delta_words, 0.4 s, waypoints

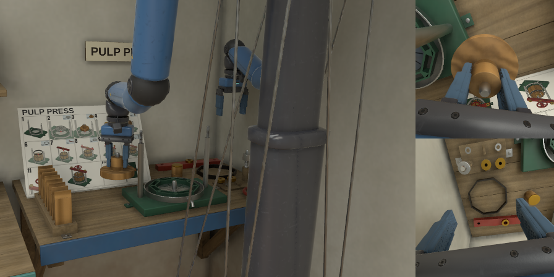R 99 267 1584, 0 100 0, -85 0 -53, 94. L -269 409 1338, -1 100 -1, -100 -1 1, 41. Base. Camera 1270, 1 23 97, 100 -5 0

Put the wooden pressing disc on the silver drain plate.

R right 0 L right 93 up 25 away 35 tipaway 1 ccw 1 close 10 B500500500
